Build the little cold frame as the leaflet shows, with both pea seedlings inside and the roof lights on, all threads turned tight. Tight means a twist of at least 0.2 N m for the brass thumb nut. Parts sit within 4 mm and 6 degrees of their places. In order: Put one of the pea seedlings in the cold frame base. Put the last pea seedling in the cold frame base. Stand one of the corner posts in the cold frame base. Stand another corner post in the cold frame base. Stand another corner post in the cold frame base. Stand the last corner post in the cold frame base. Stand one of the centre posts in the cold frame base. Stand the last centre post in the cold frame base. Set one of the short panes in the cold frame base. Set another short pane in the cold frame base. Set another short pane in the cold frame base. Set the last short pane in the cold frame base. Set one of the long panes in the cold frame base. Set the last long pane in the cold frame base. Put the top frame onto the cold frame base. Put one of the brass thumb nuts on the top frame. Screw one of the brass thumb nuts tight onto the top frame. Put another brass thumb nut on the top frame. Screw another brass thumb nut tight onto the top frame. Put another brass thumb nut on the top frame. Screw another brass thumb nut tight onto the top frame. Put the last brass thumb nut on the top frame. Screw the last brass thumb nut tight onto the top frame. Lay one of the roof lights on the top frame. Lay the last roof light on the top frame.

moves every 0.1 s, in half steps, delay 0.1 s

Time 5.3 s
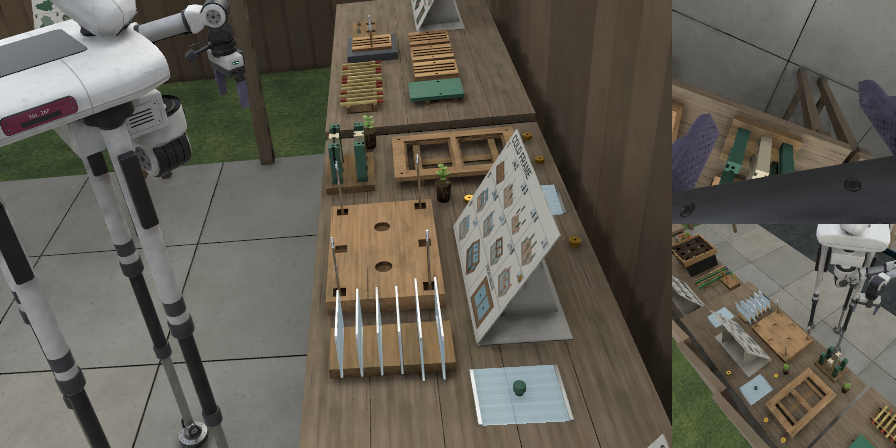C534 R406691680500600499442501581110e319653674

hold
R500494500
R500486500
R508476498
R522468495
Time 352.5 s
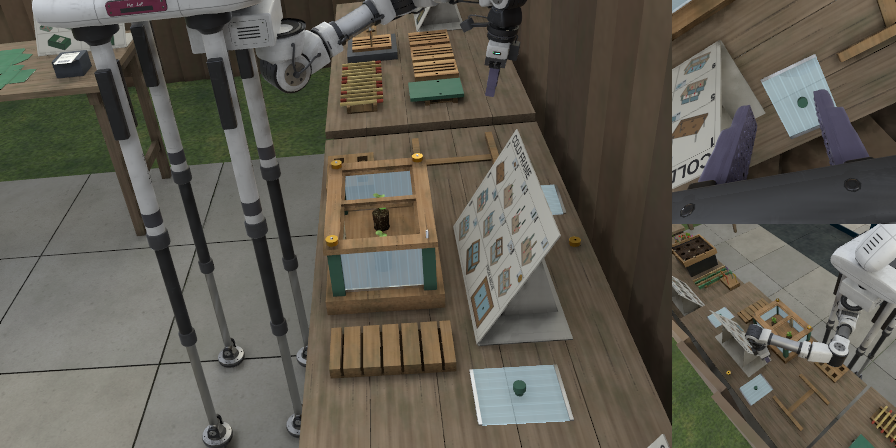C534 R569686639484598505529500596046e524643706

B511461501
B512459501
B512457501
B512456501
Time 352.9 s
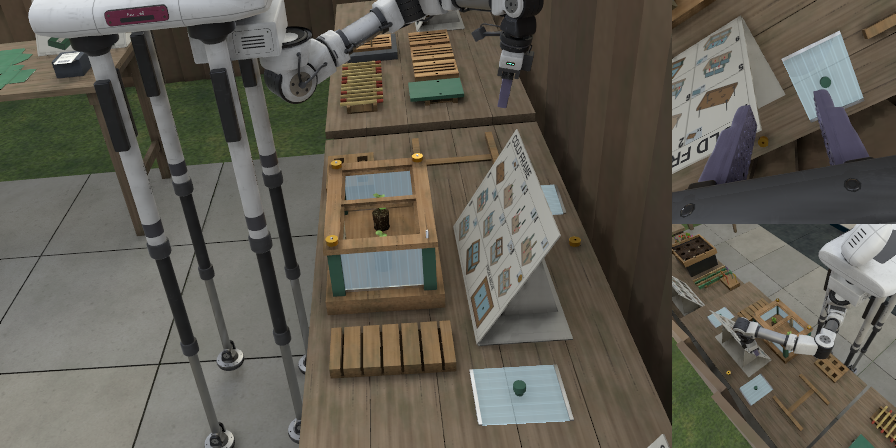C534 R574686622484598505528500596046e528643688

B512456501
B512456501
B512456501
B512457500
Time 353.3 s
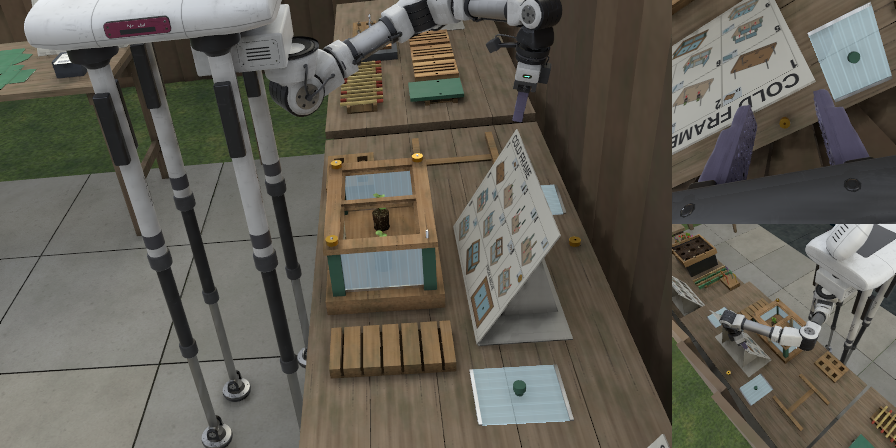C534 R578686603484598505528500596046e532643670

B511459500
B511461501
B510463501
B510466501
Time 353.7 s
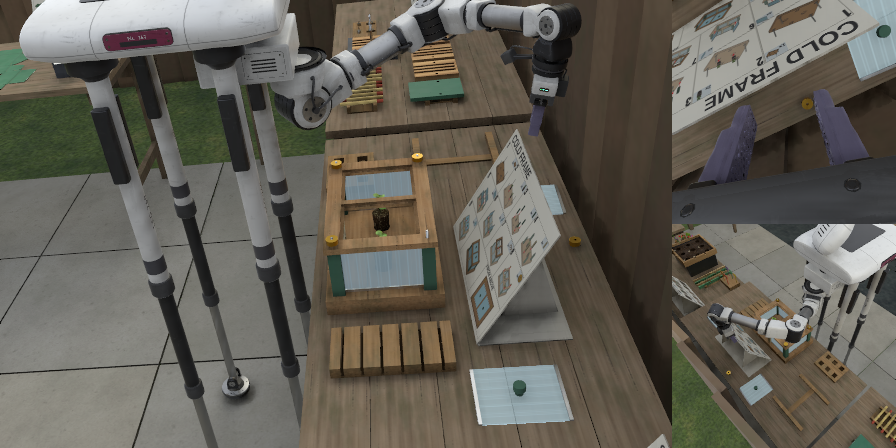C534 R583686584483598505528500596046e537643653

B509470500
B507473500
B506477500
B505481501
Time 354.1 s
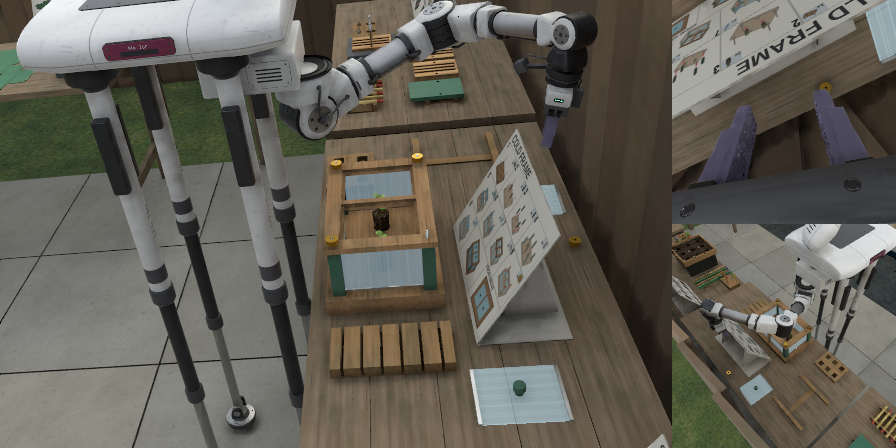C534 R586686574483598505528499596046e540643641

B504486501
B503490500
B502495500
hold
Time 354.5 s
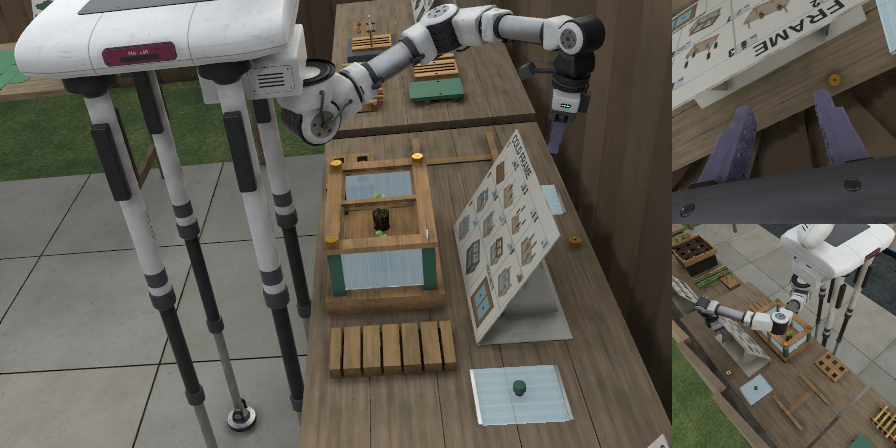C534 R587686570483598505528499596046e541643636

hold
hold
hold
hold
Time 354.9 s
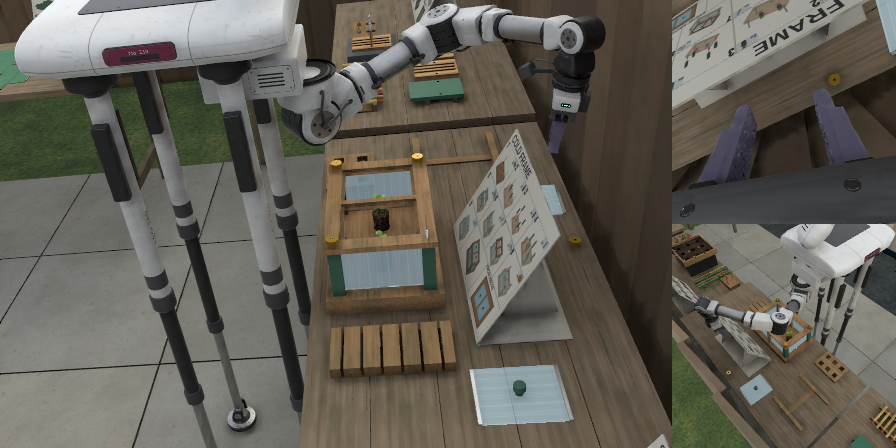C534 R587686570484598505528500596046e541643637

R500494500
R500488500
R503490501500492500500
R506498504499484498500
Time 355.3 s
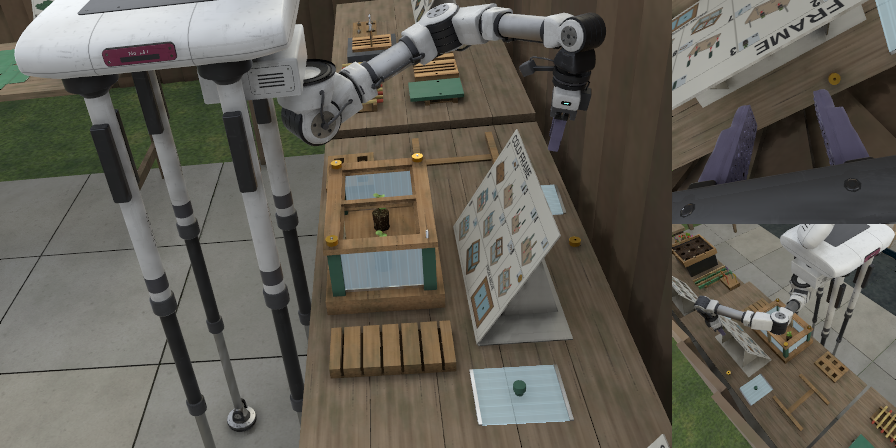C534 R587684570483598505526500597046e541642636

R511518510499474498500
R515538513498464496500
R518554516500452496500
R522562518499442494500
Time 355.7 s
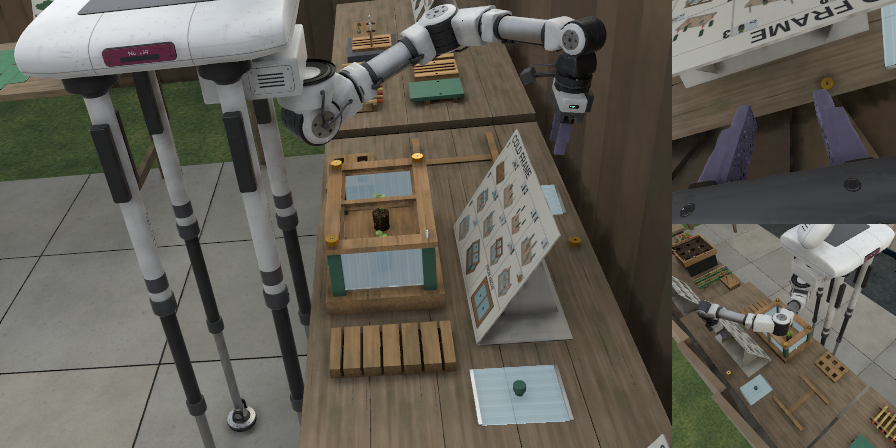C534 R590691573485599501500499600046e540645640

R525568519499436494500
R526570521499434494500
R526572521502434495500
R526572521502434495500
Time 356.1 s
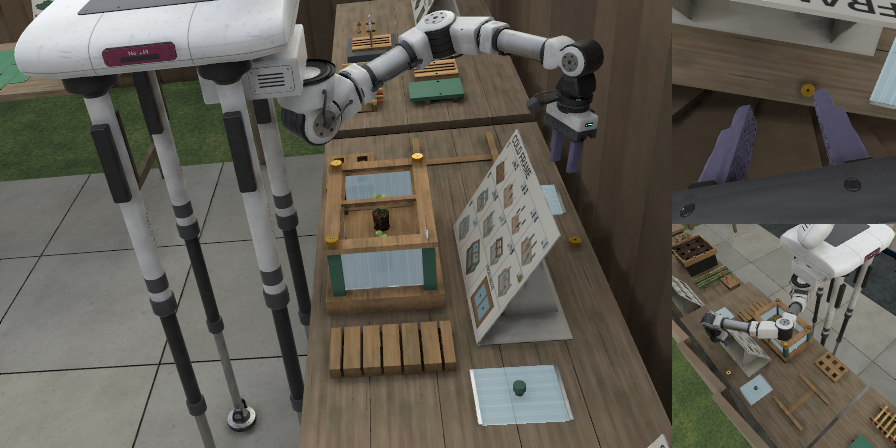C534 R596706577491599496453499588046e539650645

R526570523502434495500
R526570523504434494500
R526570523505434496500
R526572523505434496500
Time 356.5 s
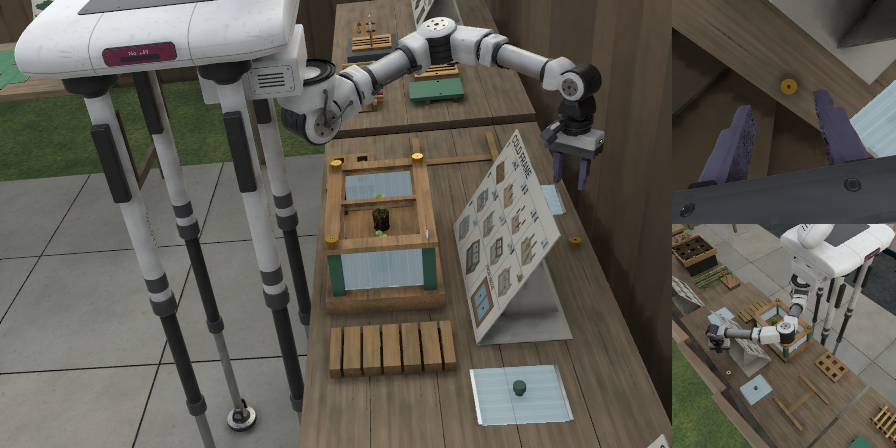C534 R602724583497600496414499550046e539655647

R526570523505434496500
R524570522504438498500
R520574519504448498500
R516576515504460498500
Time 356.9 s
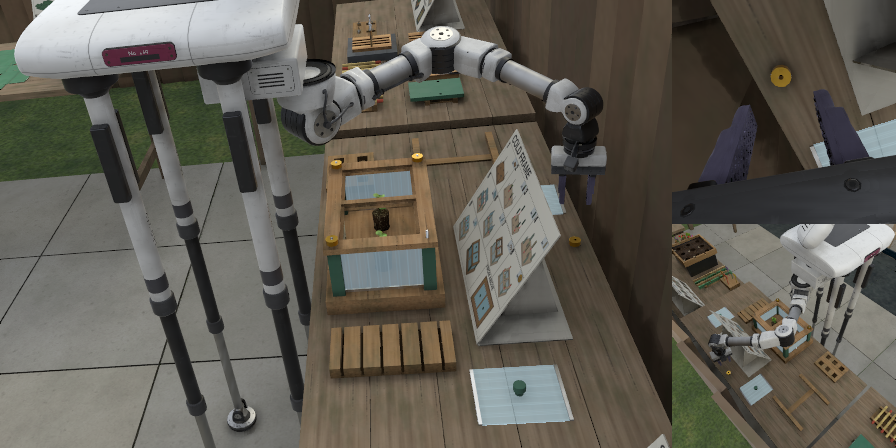C534 R606737587499600499401500514046e540661646

R509566509502476499500
R504550505500490500500
R501530502500496500500
R500516500
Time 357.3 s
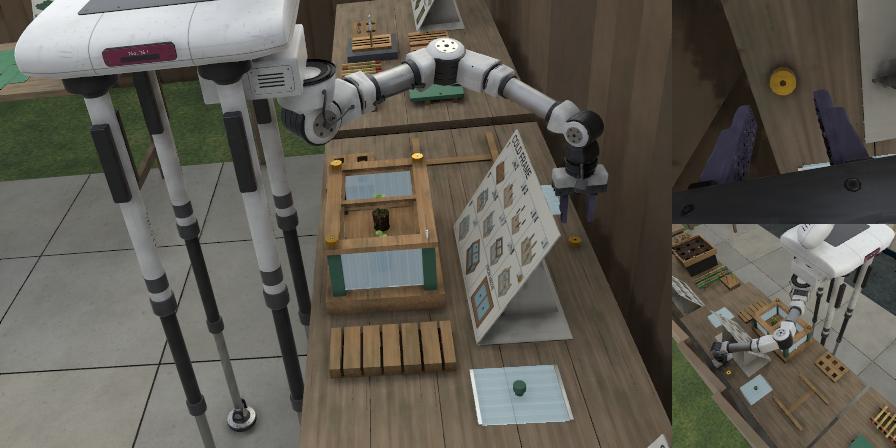C534 R607749588500600500400500502046e541666645

hold
hold
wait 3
R501500502
hold
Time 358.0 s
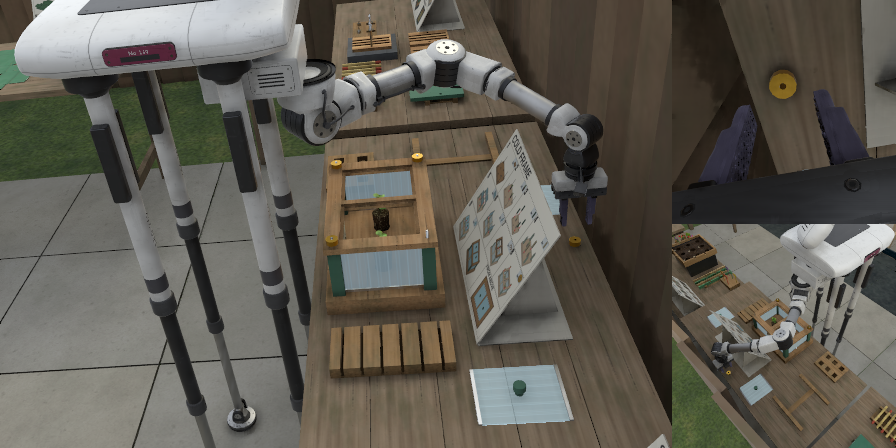C534 R607749588500600500400500502046e541666645

hold
hold
Re503474492
R499500498e505446482
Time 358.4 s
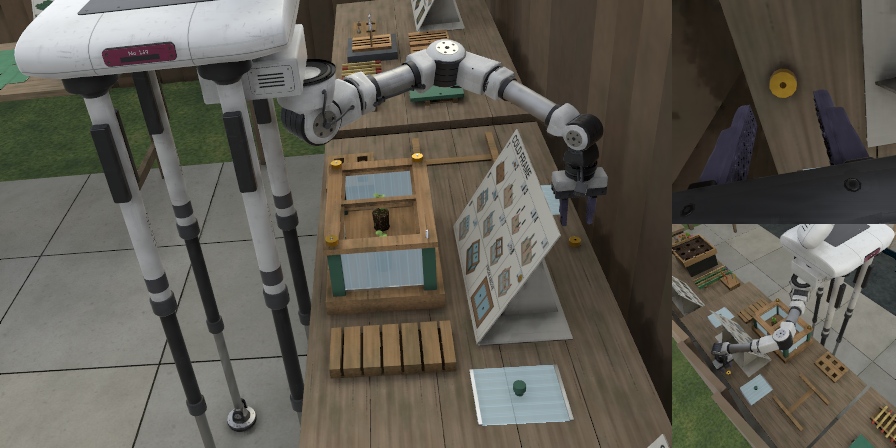C534 R607750588500600500400500502046e541665644

R499500498e508428470
Re507428463
Re505432460
R498500501e505438455
